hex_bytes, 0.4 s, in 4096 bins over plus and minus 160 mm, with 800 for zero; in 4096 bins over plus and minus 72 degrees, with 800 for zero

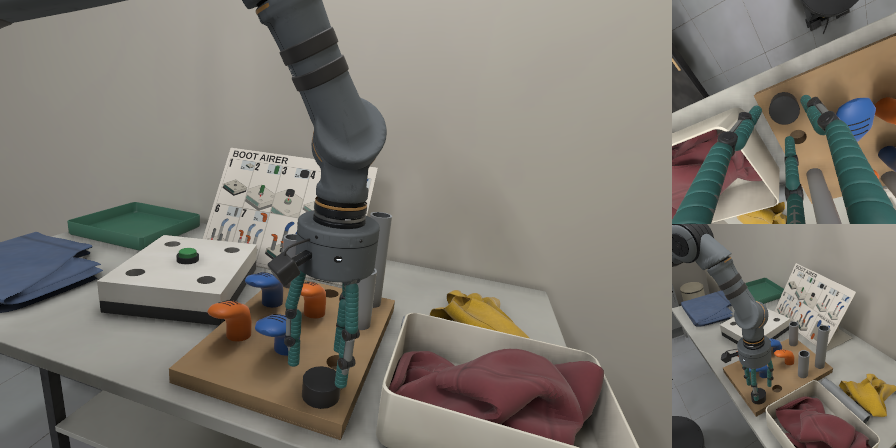R 13 343 474, -1 100 1, -100 -1 -3, 69. Base. Camera 430, 2 30 95, 100 -8 0

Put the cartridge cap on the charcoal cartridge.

80D81394380680C80076E800800800
